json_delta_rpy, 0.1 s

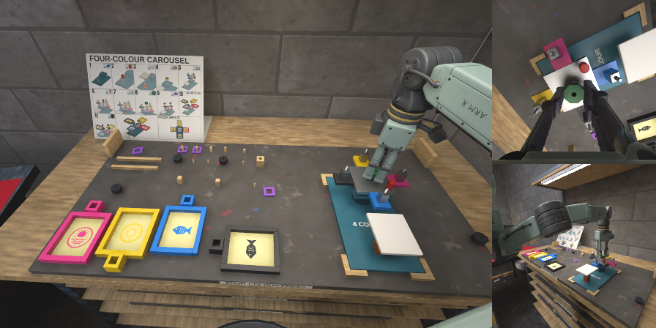R 681 -285 145, 0 0 -100, -92 40 0, 32. Base. Camera 239 5 552, 73 5 -68, 7 -100 0

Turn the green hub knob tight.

{"arm": {"rotation": {"roll": 0.0, "pitch": 0.0, "yaw": -11.1}, "grip": 0.01}}
